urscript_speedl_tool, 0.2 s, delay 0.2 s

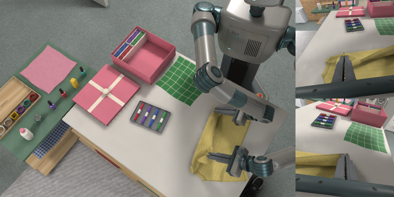R 241 1475 672, -72 59 37, 44 -3 90, 3. L 180 1442 423, -72 59 37, 44 -2 90, 3. Base. Camera 1527, -7 89 45, 100 8 0

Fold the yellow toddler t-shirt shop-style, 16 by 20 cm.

speedl(in_tool([-0.031, -0.002, 0.013, 0.00, 0.00, 0.00]), a=5) # right
rq_move(251) # right
speedl(in_tool([-0.075, -0.008, 0.026, 0.00, 0.00, 0.00]), a=5) # left
rq_move(250) # left
set_base([0.000, 0.000, 0.00])
